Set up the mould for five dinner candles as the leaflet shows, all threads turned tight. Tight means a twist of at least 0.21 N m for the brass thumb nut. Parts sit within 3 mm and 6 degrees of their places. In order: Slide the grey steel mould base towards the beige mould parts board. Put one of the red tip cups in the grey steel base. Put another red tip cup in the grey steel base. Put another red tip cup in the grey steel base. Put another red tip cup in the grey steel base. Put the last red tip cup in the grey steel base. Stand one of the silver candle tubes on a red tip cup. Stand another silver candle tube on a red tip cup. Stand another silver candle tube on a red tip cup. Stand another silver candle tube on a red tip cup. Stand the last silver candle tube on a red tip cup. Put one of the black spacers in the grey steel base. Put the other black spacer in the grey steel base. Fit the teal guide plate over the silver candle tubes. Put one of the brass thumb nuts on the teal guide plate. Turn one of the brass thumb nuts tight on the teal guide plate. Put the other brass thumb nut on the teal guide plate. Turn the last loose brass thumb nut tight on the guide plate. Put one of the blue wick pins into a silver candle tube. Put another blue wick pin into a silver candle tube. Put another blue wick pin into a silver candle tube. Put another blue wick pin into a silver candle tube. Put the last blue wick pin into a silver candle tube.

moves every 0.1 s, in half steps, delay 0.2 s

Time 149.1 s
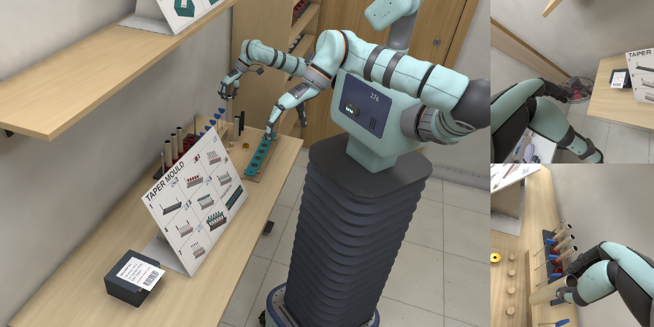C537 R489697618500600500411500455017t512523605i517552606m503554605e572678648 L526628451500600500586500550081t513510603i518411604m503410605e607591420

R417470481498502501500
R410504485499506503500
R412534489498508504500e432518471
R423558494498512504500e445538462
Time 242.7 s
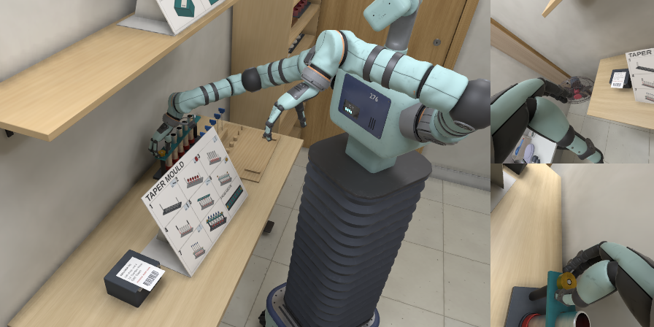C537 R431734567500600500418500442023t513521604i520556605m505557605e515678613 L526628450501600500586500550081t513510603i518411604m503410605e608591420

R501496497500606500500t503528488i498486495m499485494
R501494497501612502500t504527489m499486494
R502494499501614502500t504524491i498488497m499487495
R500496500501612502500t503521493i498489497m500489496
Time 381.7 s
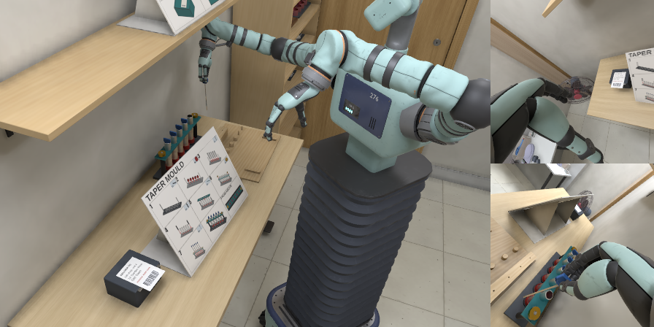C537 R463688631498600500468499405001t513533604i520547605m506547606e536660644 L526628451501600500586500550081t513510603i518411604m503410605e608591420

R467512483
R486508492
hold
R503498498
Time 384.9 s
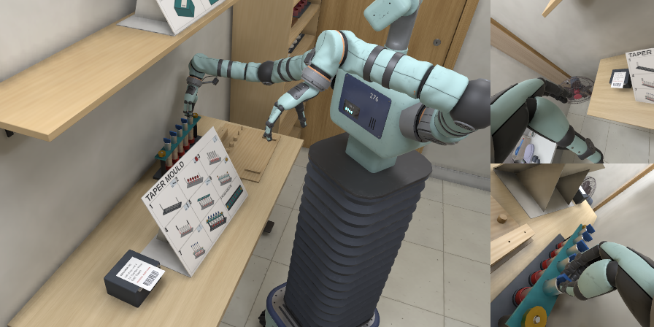C537 R452726626492600499466496406004t512532604i521548605m505548606e530680631 L526628450501600500586499550081t513510603i518411604m503410605e608591420

Rt500493500i500505500m500506500
Rt500490500i499506500
Rt500489501
Rt501490501i500502500
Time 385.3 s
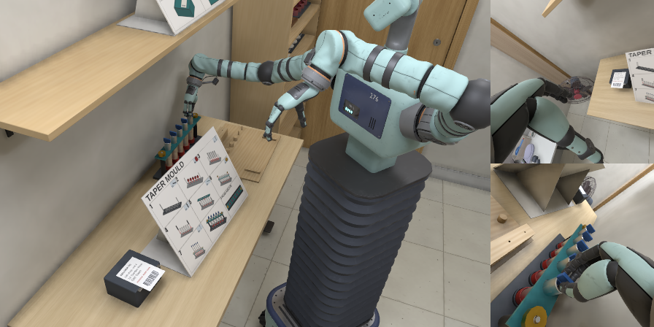C537 R452726625492600499466496406011t512529604i520552605m505553606e530680631 L526628450501600500586499550081t513510603i518411604m503410605e608591420

R502494499t500498500
R502480499t500502500
R503462498
R506440499
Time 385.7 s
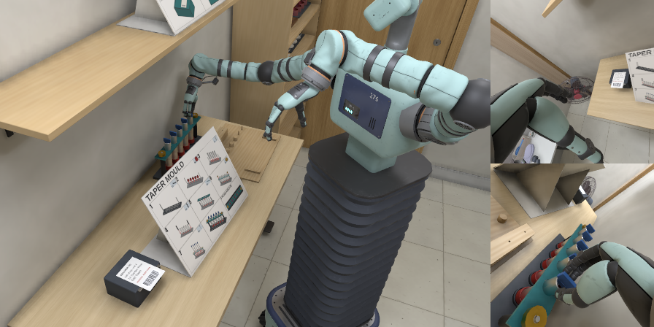C537 R452725626492600499466496406020t513522604i520555605m505554606e530679631 L526628451501600500586500550081t513510603i518411604m503410605e608591420

R511422503t500498500i500503500m500503500
R524414509t500492500i500509500m500509500
R533416513t500487500i500513500m500513500
R542438517
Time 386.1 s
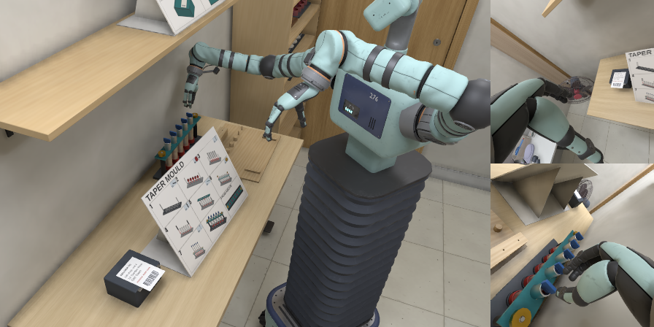C537 R454710627492600500466497406024t513521605i520557605m505557606e534673637 L525628450501600500586499550081t513510603i518411604m503410605e608591420

R545464518
R534492515
R521510508t500499500
R510510501
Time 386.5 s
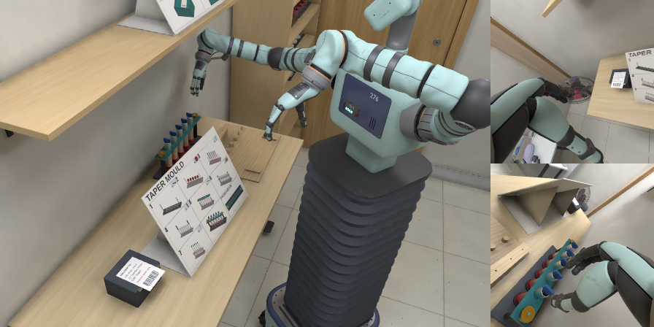C537 R462702630491600499466496406044t512511605i520568605m505568606e541670643 L526628451500600500586500550081t513510603i518411604m503410605e608591420

hold
R502498499
hold
hold
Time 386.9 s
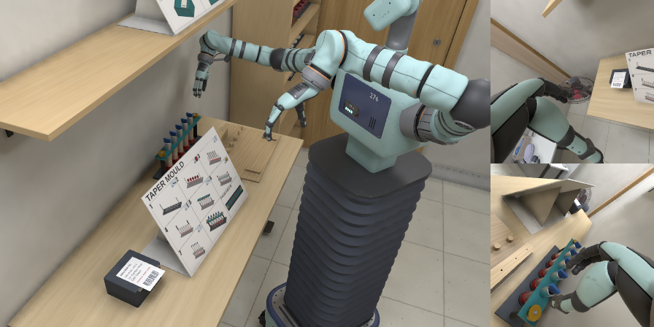C537 R463704631492600499466496406045t512510605i520568605m505568606e542671644 L525628451501600500586499550081t513510603i518411604m503410605e608591420

hold
hold
hold
hold
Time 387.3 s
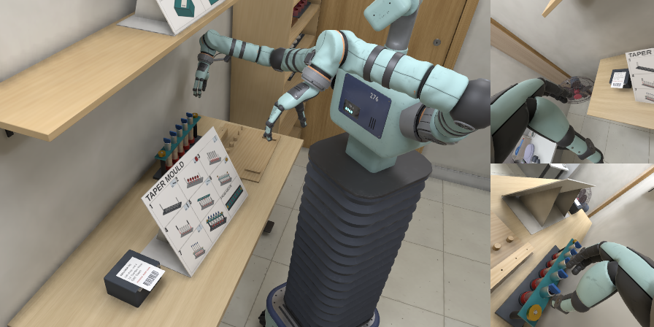C537 R463704631492600499466496406045t512510605i520568605m505568606e542671644 L526628451501600500586500550081t513510603i518411604m503410605e608591420

hold
hold
hold
hold
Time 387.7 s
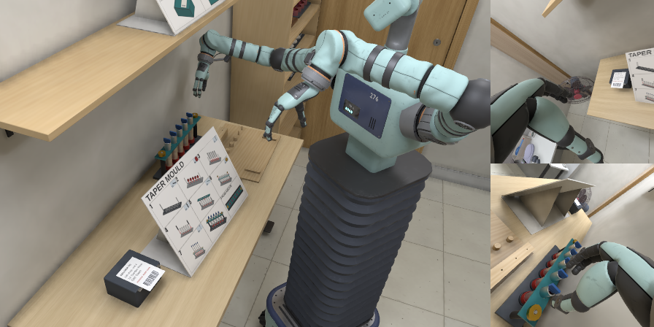C537 R463704631492600499466496406045t512510605i520568605m505568606e542671644 L526628451501600500586499550081t513510603i518411604m503410605e608591420

done
